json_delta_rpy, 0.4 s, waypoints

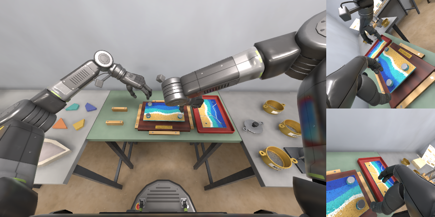R 450 -119 132, 16 -7 -98, 58 -80 15, 60, tips 15 9 124, 23 84 125, 6 84 126, -10 41 64, -22 39 58. L 517 115 135, 10 -18 -98, 21 97 -15, 60, tips 15 -9 124, 24 -84 125, 6 -84 125, -10 -41 64, -22 -40 58. Base. Head 0 46. Camera 93 2 521, 66 0 -75, 0 -100 0

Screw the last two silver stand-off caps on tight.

{"right": {"position": {"x": 5.1, "y": -34.4, "z": 27.8}, "rotation": {"roll": -7.2, "pitch": -8.0, "yaw": 22.8}, "thumb": {"thumb_x": -0.2, "thumb_y": -0.3, "thumb_z": 0.0}, "index": {"index_x": -0.1, "index_y": 0.5, "index_z": 0.0}, "middle": {"middle_x": 0.0, "middle_y": 0.2, "middle_z": 0.0}, "ring": {"ring_x": 0.0, "ring_y": -1.0, "ring_z": 2.1}, "little": {"little_x": 0.2, "little_y": 0.0, "little_z": 0.9}}, "left": {"position": {"x": -14.8, "y": 30.4, "z": 26.4}, "rotation": {"roll": -10.8, "pitch": -0.4, "yaw": 28.0}, "thumb": {"thumb_x": -0.2, "thumb_y": 0.2, "thumb_z": 0.0}, "index": {"index_x": 0.0, "index_y": -0.1, "index_z": -0.1}, "middle": {"middle_x": 0.5, "middle_y": -0.3, "middle_z": 0.1}, "ring": {"ring_x": 0.0, "ring_y": 1.2, "ring_z": 1.6}, "little": {"little_x": 1.1, "little_y": 0.1, "little_z": 1.3}}, "base": {"forward": -0.1, "left": -0.1, "turn_left": 0.0}}
